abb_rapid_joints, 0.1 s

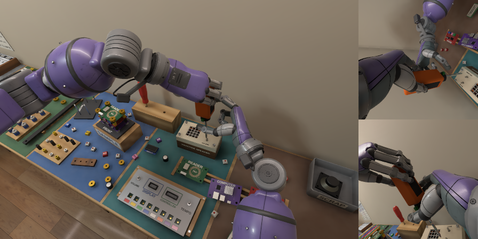R joints 38 18 -7 97 96 -42 -3, 552 -60 223, 11 97 -20, 91 -2 40, 68, tips 15 5 124, 23 89 125, 6 88 126, -10 40 66. L joints 95 29 -64 109 61 -59 -36, 547 -48 289, 69 -7 -72, 11 99 1, 36, tips 19 -25 128, 22 -76 129, 3 -75 131, -17 -72 125. Torso joints 456. Base. Camera 182 -197 630, 58 36 -74, 45 -89 -7
T_ROB_R: MoveAbsJ [38.0,18.0,-7.0,97.0,95.6,-42.5,-2.9], vmax, fine, tool0;
T_ROB_R: g_MoveTo 68.1;
T_ROB_R: Set_thumb [14.9,5.2,124.1];
T_ROB_R: Set_index [23.4,88.6,125.4];
T_ROB_R: Set_middle [5.9,87.9,125.6];
T_ROB_R: Set_ring [-9.7,40.1,65.6];
T_ROB_L: MoveAbsJ [95.4,29.2,-64.3,108.5,60.6,-59.1,-36.0], vmax, fine, tool0;
T_ROB_L: g_MoveTo 35.7;
T_ROB_L: Set_thumb [18.6,-24.7,127.7];
T_ROB_L: Set_index [22.4,-76.2,128.9];
T_ROB_L: Set_middle [2.5,-74.5,130.6];
T_ROB_L: Set_ring [-16.6,-72.4,125.1];
Set_torso [455.7];
Set_base [0.0,0.0,0.0];

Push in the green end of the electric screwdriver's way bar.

T_ROB_R: MoveAbsJ [37.4,19.7,-5.1,97.4,97.4,-44.0,-3.0], vmax, fine, tool0;
T_ROB_R: g_MoveTo 84.1;
T_ROB_R: Set_thumb [14.9,-4.8,124.1];
T_ROB_R: Set_index [23.4,98.6,125.4];
T_ROB_R: Set_middle [5.9,98.9,125.6];
T_ROB_R: Set_ring [-9.7,40.2,65.2];
T_ROB_L: MoveAbsJ [95.2,32.6,-63.4,109.3,64.5,-58.3,-40.6], vmax, fine, tool0;
T_ROB_L: g_MoveTo 21.2;
T_ROB_L: Set_thumb [13.9,-64.6,114.5];
T_ROB_L: Set_index [22.0,-62.4,127.6];
T_ROB_L: Set_middle [3.9,-60.2,127.1];
T_ROB_L: Set_ring [-14.0,-58.0,121.5];
Set_base [0.0,0.1,0.0];
